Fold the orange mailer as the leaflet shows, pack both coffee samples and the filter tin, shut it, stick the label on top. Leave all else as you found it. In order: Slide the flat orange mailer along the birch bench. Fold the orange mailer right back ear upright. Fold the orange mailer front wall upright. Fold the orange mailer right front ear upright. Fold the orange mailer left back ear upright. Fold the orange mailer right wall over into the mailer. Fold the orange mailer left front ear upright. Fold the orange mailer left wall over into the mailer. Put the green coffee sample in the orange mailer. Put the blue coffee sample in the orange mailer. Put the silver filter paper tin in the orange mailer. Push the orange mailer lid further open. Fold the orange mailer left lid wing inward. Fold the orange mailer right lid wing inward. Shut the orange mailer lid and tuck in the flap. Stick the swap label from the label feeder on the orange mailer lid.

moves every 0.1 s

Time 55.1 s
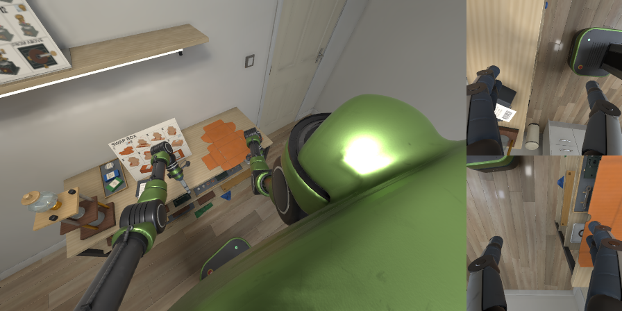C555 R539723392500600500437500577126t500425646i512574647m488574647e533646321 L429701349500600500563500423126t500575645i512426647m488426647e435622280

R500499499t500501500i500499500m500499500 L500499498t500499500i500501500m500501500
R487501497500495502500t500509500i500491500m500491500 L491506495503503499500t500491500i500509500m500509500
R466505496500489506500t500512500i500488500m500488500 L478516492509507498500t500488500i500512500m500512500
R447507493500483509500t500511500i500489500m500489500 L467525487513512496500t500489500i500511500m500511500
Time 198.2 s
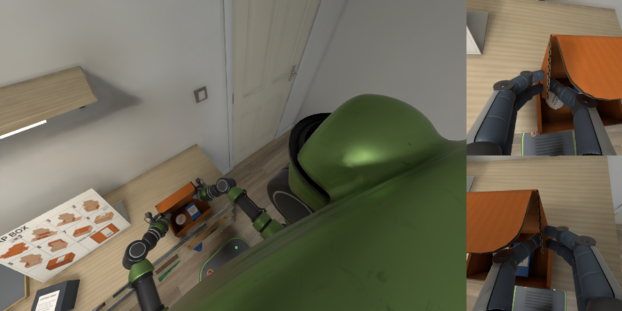C555 R452703336448573544571508570000t500492645i512507645m488507646e551653264 L412703304466573559582492556000t500508645i512493646m488494646e464653192

R496505487502522512500 L514505502512478500500
R500507488507514512500 L513507498513486505500
R505510487512506513500 L512510493515493510500
R508514488516501514500 L511514489516498513500
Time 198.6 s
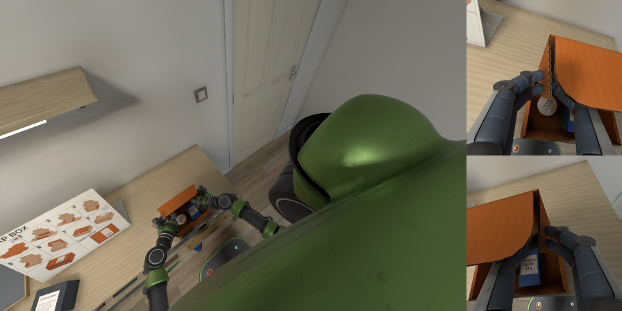C555 R452705332446560559579514559000t500492645i512507646m488507646e562650261 L416705303452560564573487567000t500509645i512493646m488494645e464650181

R510516489517499514500 L510516488516501514500
R510518490518498513500 L508518488515503515500
R510519492518497512500 L507519489515504516500
R509519493519496512500 L505520490515504516500
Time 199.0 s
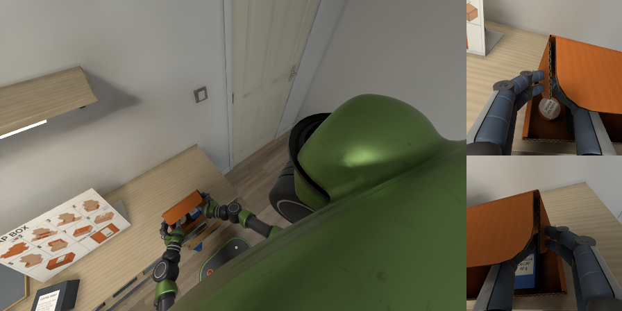C555 R455710329436538567576513564000t500492645i512507645m488507646e565648261 L419710299446538575577487562000t500509645i512493645m488494645e464648177

R507519495518496512500 L504520492515503516500
R505518497518497511500 L502518494514503515500
R504516498516498510500 L501516495513502514500
R503512499513499508500 L500513497510502511500
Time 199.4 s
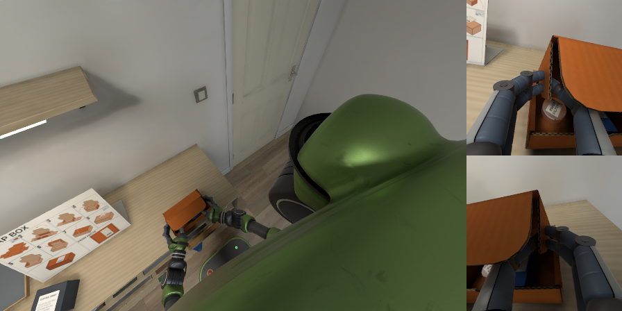C555 R458716327431515571572509569000t500492645i512507645m488507646e561650263 L420716296443515581581491558000t500509645i512494645m488494645e463650182

L500508499506501507500
R500502500
hold
hold
R500499500t500512494i500492497m500492496
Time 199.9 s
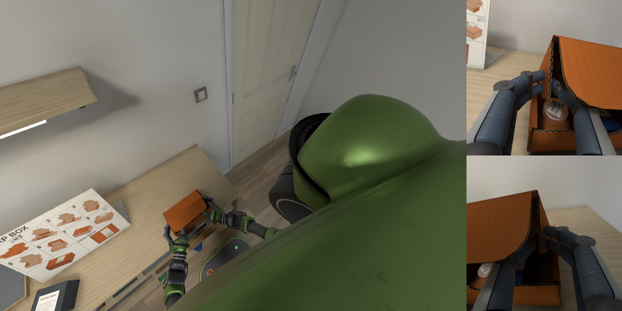C555 R458717327430510571572508569000t500492645i512507645m488507646e558651264 L420717296443510582581492557000t500509645i512494645m488494645e462651185

R502499501t500505498i500496499m500496499
R504499500t500499500i500501500m500501500
R507498497t500498500i500502500m500502500
R514498487t500497500i500503500m500503500
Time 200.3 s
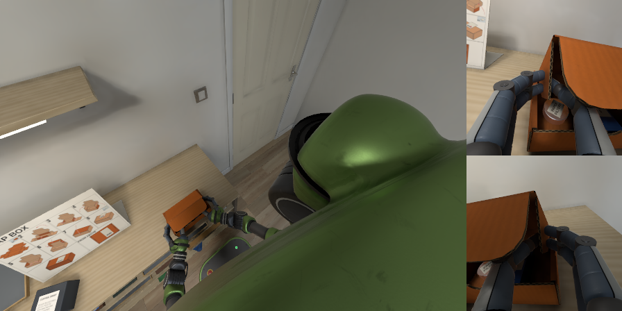C555 R459717327430510571572508569002t500490645i512509646m488509647e559651263 L420717296443510582581492557000t500509645i512494645m488494645e462651185

R523497477499500499500t500496500i500504500m500503500
R535496469490499492500t500490500i500511500m500510499
R544492467483499484500t500482500i500519500m500519499
R540487470488497480500t500476500i500525501m500524500 Lt500485492i500508497m500510496
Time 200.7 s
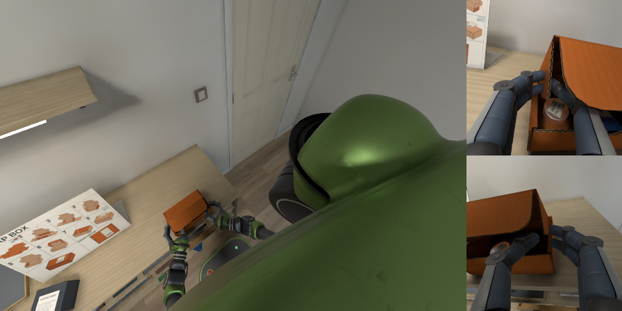C555 R470715317431523568571509569021t500480645i512519646m488519646e571645254 L420717296443510582581492557000t500509645i512494645m488494646e462651185

R528483474500493480500t500473500i500528500m500527500
R511482480514487482500t500478500i500522500m500522500
R499482483523481484500t500486500i500514500m500514500
R488482485531475486500
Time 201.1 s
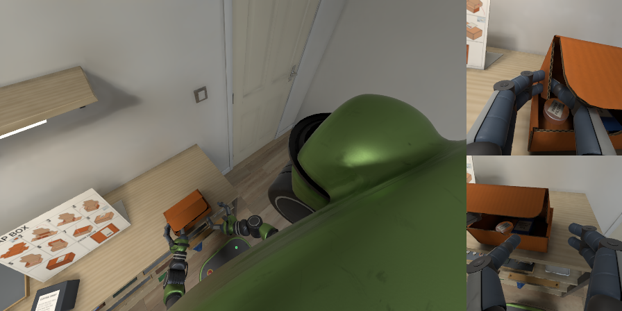C555 R476709309429533562561485578077t500453646i512546646m488546647e579636244 L420717296443510582582492557000t500508645i512494645m488493646e461651186

R482482485535472488500
R478483486538469490500
R476483487540468491500
R474484488541466492500
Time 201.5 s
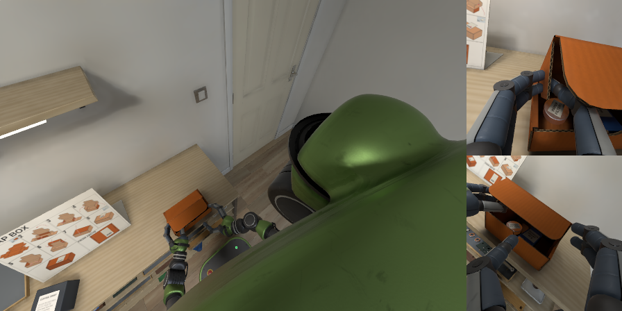C555 R469702304412518545527442577081t500450646i512548647m488548647e578637244 L420717296443510582582492557000t500508645i512494645m488493646e461651185

R473484488542465493500
R473484489542464495500
R473484490542464496500
R474484492542464496500
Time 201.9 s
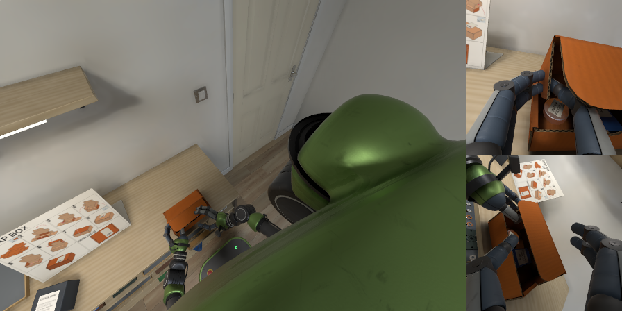C555 R459696299401510510495409541081t500450646i512548647m488548647e573641248 L420717296443510582582492557000t500508645i512494645m488493646e462651185

R476485493542463496500
R477485495541463497500
R478486496541463497500
R480486498540463497500
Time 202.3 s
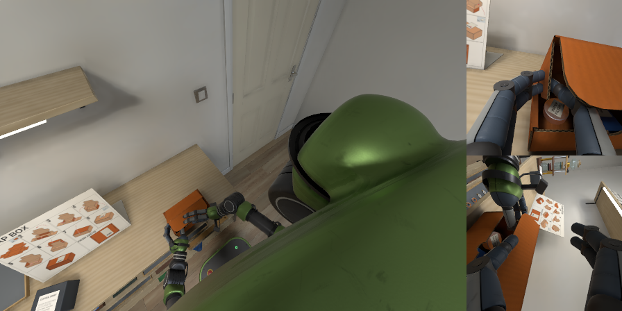C555 R451691296406520472484402485081t500450646i512549647m488548647e567647257 L420717296443510582582492557000t500508645i512494645m488493646e462651185

R482487499540462497500
R484488502540462496500
R485490504540463495500
R487492506539463494500
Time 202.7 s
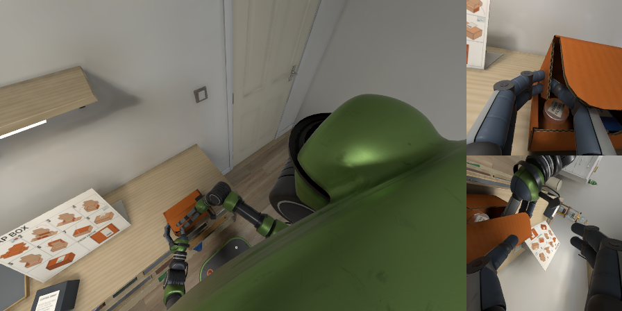C555 R445688295428545448499424435081t500450646i512549647m488548647e558652267 L420717296443510582582492557000t500508645i512494645m488493646e462651185

R489495508538464492500
R490499511536465490500
R492502513535467488500
R494505514533468486500
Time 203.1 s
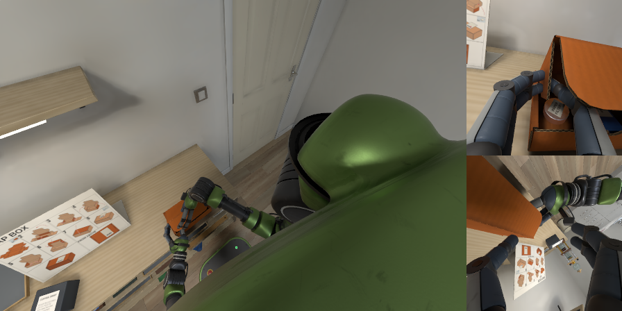C555 R442688299458576450527458413081t500450646i512549647m488548647e547655276 L420717296443510582582492557000t500508645i512494645m488493646e462651185

R495506515532470485500
R497507515529472483500
R498508514527474483500
R499510512523478484500
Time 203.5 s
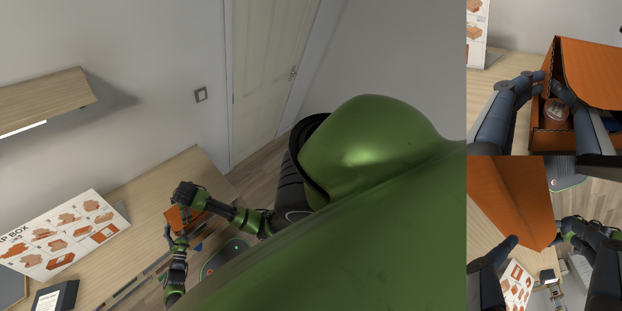C555 R442691305490596473552482417081t500450646i512549647m488548647e536656281 L420717296443510582582492557000t500508645i512494645m488493646e462651185

R500513510520482486500
R502518506513488490500
R503522502
R503521499
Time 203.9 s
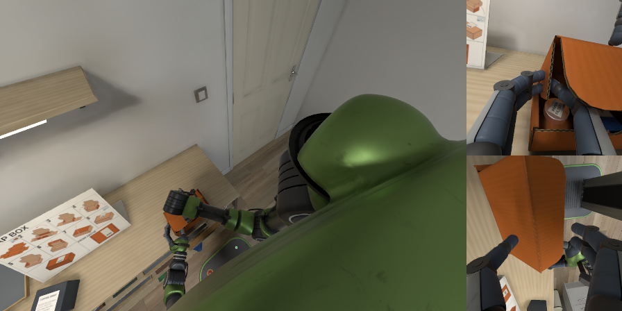C555 R442697308507599491564489424081t500450646i512549647m488548647e533656282 L420717296443510582582492557000t500508645i512494645m488493646e462651185

R503517498
R502511499
R501506499
hold
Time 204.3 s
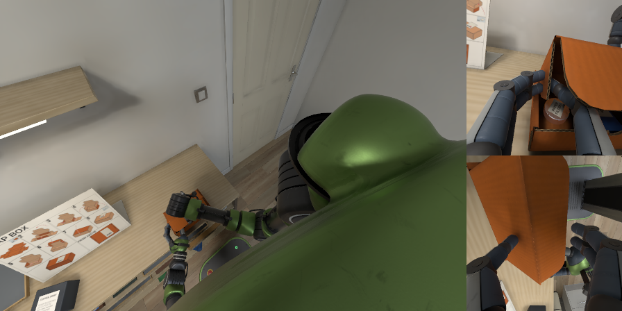C555 R443702307507599491564489424081t500450646i512549647m488548647e534656281 L420717296443510582582492557000t500508645i512494645m488493646e462651185

hold
R501500499
hold
hold
R500500502501501501500t500503500i500497500m500497500 L500499499t500488494i500506498m500509496
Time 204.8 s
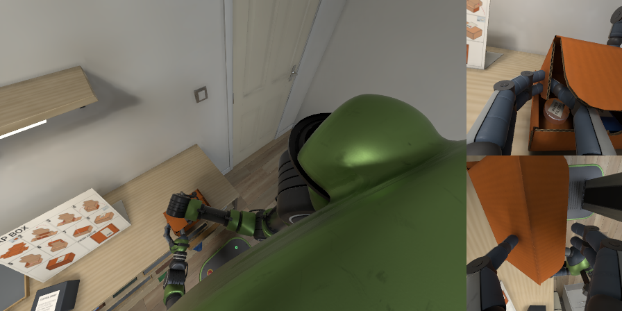C555 R443702307507599491564489424081t500450646i512548647m488548647e534656281 L420717296443510582582492557000t500508645i512494645m488493646e462651185

R500501503t500512500i500488500m500488500 L499499498t500495498i500502500m500504499
R499501504501501501500m500488500 L499498496t500501500i500499500m500499500
R499501503t500499500i500488500m500488500 L502498493t500502500i500498500m500498500
R498500502i500488500m500488500 L511497484t500503500i500496500m500497500
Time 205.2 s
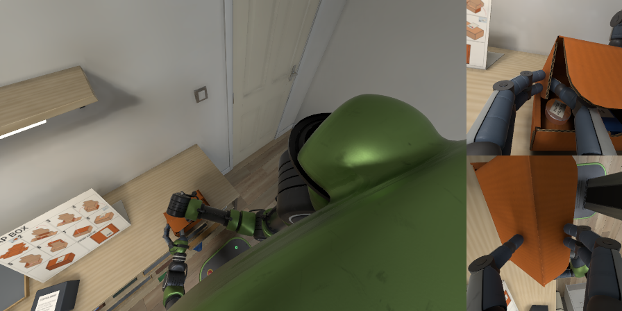C555 R442702308506600492564490423062t500457646i512536647m488536647e534656281 L420717294443510582582492557002t500511645i512493646m488491646e463651184

R498500502t500504500i500499500m500499500 L520497473498500499500t500503500i500495500m500496500
R498500502t500510499i500500499m500500499 L526495458490500491500t500509500i500490501m500491500
R498500502t500511499i500500499m500500499 L525493451482500485500t500507500
R499501502502500501500i500495499m500497499 L517493461484500486500t500505500i500493501m500494500
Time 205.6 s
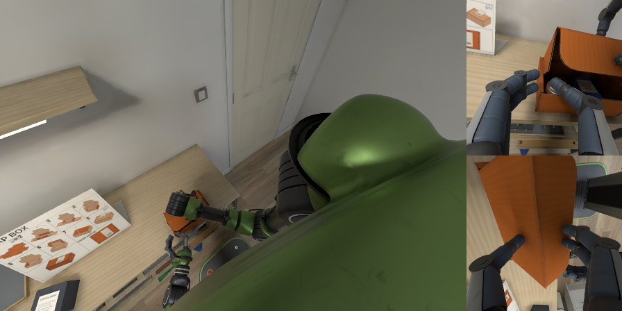C555 R441702309506600492564490423055t500462645i512535646m488534646e533656281 L429715280446528579581491558018t500519645i512484646m488483646e467644169

R500502501505500504500t500506500 Lt500502500
R501506500511501509500t500505500i500494500m500496500 L502498495497500498500
R502510500517501514500t500505500m500496500 Lm500499500
R503513498521500517500t500505499i500495499m500496500
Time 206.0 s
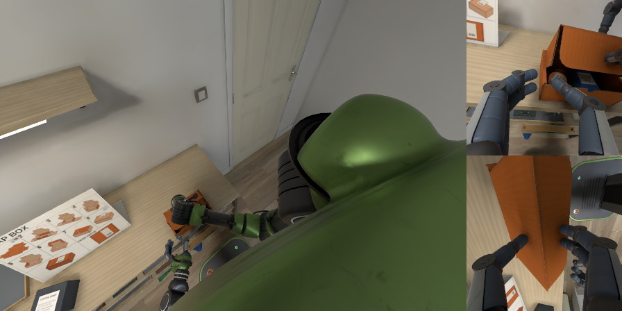C555 R441705310494600507563509423047t500467645i512531646m488531646e539656280 L429715277447534578580491559021t500520645i512481647m488481646e471641164

R504513497522499519500t500505499i500495499m500496500
R504512497520499517500t500504500i500495500m500496500
R503512497516499514500t500504500m500496500
R503511497512500510500i500496500m500496500
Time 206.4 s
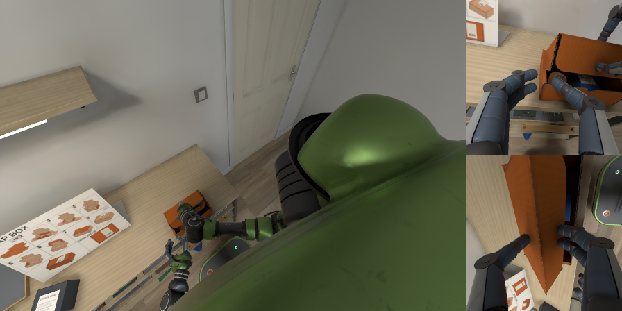C555 R441708310476592530559538429039t500470645i512527646m488527646e550655281 L429715277447533578580491559022t500520645i512481647m488481646e471641165

R503511497509500508500t500504500i500496500m500496500
R503511497508500507500t500504500i500496500
R503512496508500507500m500497500
R504513496508500507500t500504500i500498500
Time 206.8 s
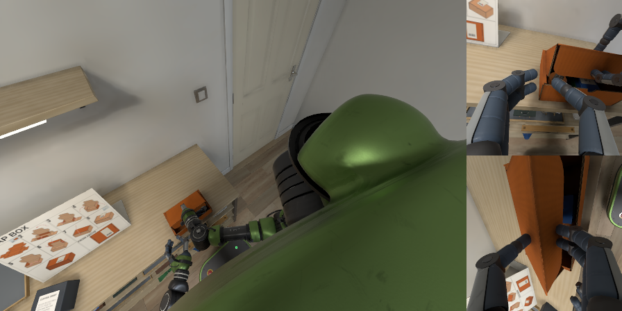C555 R442712308468586539555550433036t500472645i512525646m488525646e553654283 L429715277447533578580491559022t500520645i512481647m488481646e471641165

R504513496508500507500
R503514497508500507500t500504499
R502513497508500507500
R501509498506500505500t500502500i500499500m500499500
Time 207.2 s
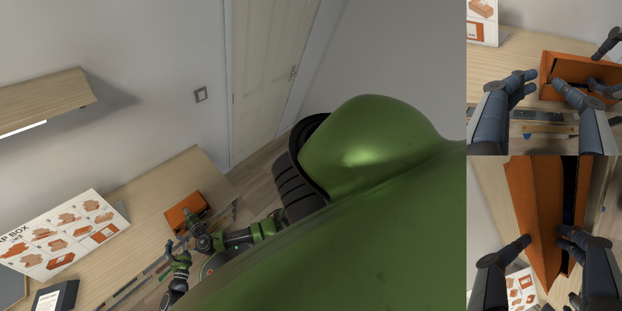C555 R443716307461579547550561439036t500472645i512526646m488526646e554654284 L429715277447533578580491559022t500520645i512481647m488481646e471641165

Rt500501500
Ri500500501
Rt500501500m500501500
Ri500501500
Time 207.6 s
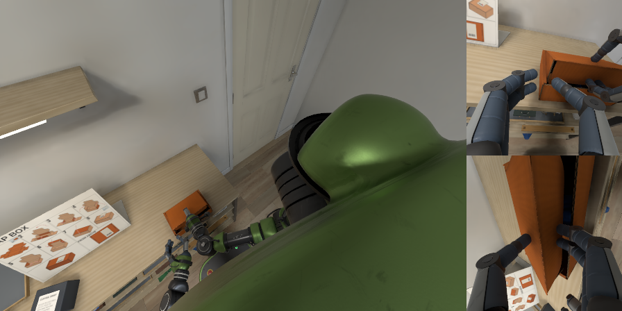C555 R443716307460578549549563440038t500472645i512526647m488526646e554654285 L429715277447533578580491559022t500520645i512481647m488481646e471641165

Rt500500501
hold
hold
Rt500501499
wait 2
Ri500498500
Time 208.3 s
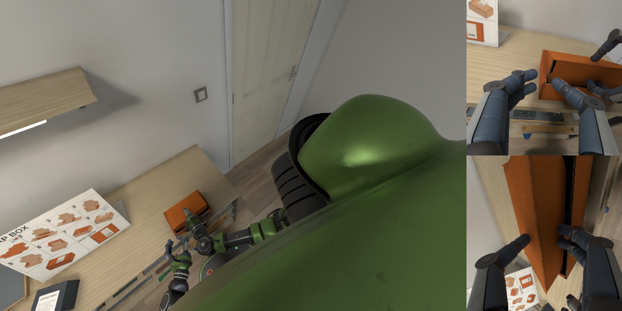C555 R443716307460578549549563440040t500470645i512527646m488527646e554654285 L429715277447533578580491559022t500520645i512481647m488481646e471641165

Rt500504500i500496500m500497500
Rt500505499i500495499m500496499
R501500500495500496500t500502500i500498500m500498500
R502498497485502488500t500499500i500501500m500501500
R503497495478502482500t500498500i500503500m500503500
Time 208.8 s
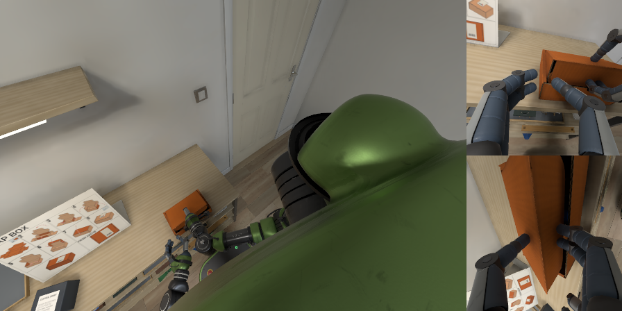C555 R444716307465583544552556436041t500469646i512527647m488527647e554654284 L429715277447533578580491559022t500520645i512481647m488481646e471641165

R503497494474501479500t500498500i500504500m500504500
R504499494475500480500t500498500i500504500m500504500
R503502495478499482500
R503504495481499485500 L500500500
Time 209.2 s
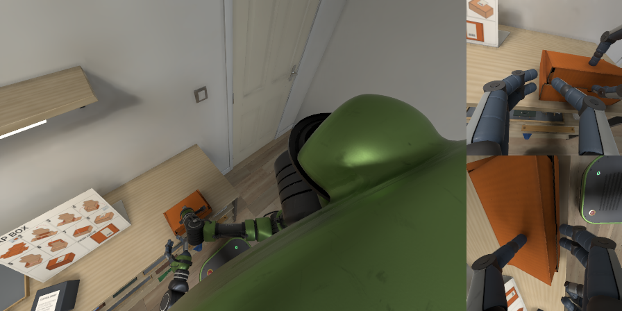C555 R446716304487598517561521423050t500464646i512531647m488531646e549655281 L429715277447533578580491559022t500520645i512481647m488481646e471641165

R502506496484499487500t500502499
R502507496488500491500t500503499 L500500500
R502509497493500495500
R503510498t500503500
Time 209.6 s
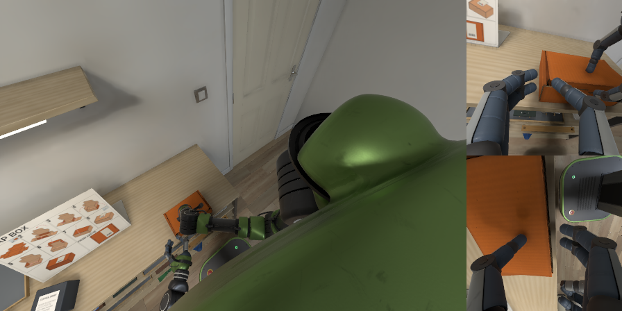C555 R446718302499600501562501422050t500464645i512532647m488531646e543655280 L429715277447534578580491559022t500520645i512481647m488481646e472641165

R503510499499500499500t500503500
R502508499
Rt500503500
hold
